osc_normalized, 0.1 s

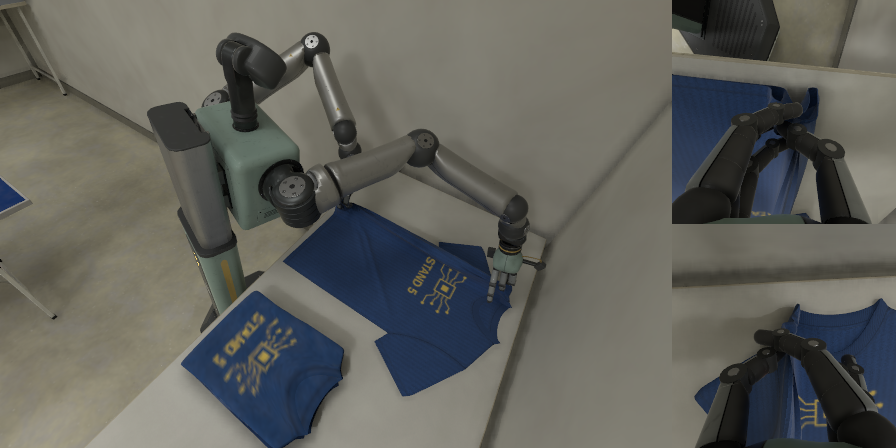R 590 -628 74, 11 -29 -95, -92 -39 1, 0, tips 0 -6 144, 23 -21 135, 0 12 147, -23 78 145. L 370 -68 65, 2 0 -100, 93 37 1, 0, tips 0 0 142, 23 10 140, 0 -17 148, -23 7 143. Base. Camera -225 -767 942, 43 53 -74, 82 -56 7

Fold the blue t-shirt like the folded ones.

[-0.013, 0.000, 0.010, 0.000, 0.000, 0.000, 1.00, 0.000, 0.000, 0.000, 0.000, 0.000, 0.000, 0.000, 0.000, 0.000, 0.000, 0.000, 0.000, -0.005, 0.003, 0.006, 0.000, 0.000, 0.000, 1.00, 0.000, 0.000, 0.000, 0.000, 0.000, 0.000, 0.000, 0.000, 0.000, 0.000, 0.000, 0.000, 0.000, 0.000, 0.000]
